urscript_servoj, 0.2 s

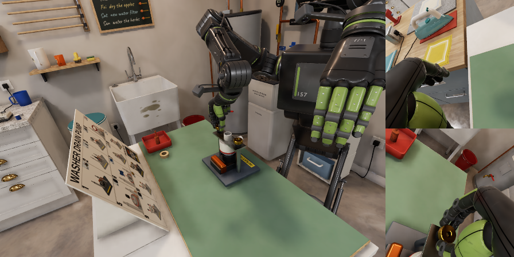R joints 133 23 -134 97 124 -103 172, 419 -222 156, 1 2 -100, -52 -85 -2, 18, tips 15 28 124, 24 60 125, 6 63 125, -10 43 56, -22 42 51. L joints 101 24 -59 90 65 -108 55, 526 95 304, 0 0 -100, -100 0 0, 96, tips 15 12 123, 21 -106 124, 4 -106 125, -13 -107 122, -28 -104 102. Torso joints 405. Base. Camera 911 131 496, -62 -61 -49, -64 76 -12
servoj([2.3190, 0.3976, -2.3328, 1.6882, 2.1709, -1.7927, 3.0072]) # right
rq_move(207) # right
set_thumb([0.015, 0.028, 0.124]) # right
set_index([0.024, 0.060, 0.125]) # right
set_middle([0.006, 0.063, 0.125]) # right
set_ring([-0.010, 0.043, 0.056]) # right
set_little([-0.022, 0.042, 0.051]) # right
servoj([1.7621, 0.4141, -1.0281, 1.5690, 1.1325, -1.8887, 0.9683]) # left
rq_move(0) # left
set_thumb([0.015, 0.012, 0.123]) # left
set_index([0.021, -0.106, 0.124]) # left
set_middle([0.004, -0.106, 0.125]) # left
set_ring([-0.013, -0.107, 0.122]) # left
set_little([-0.028, -0.104, 0.102]) # left
set_torso([0.405])
set_base([0.000, 0.000, 0.0000])

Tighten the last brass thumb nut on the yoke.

servoj([2.3301, 0.4079, -2.3114, 1.7503, 2.1000, -1.7737, 2.9232]) # right
rq_move(211) # right
set_thumb([0.015, 0.027, 0.124]) # right
set_index([0.024, 0.061, 0.125]) # right
set_middle([0.006, 0.064, 0.125]) # right
set_little([-0.021, 0.042, 0.051]) # right
servoj([1.7621, 0.4146, -1.0276, 1.5701, 1.1328, -1.8892, 0.9688]) # left
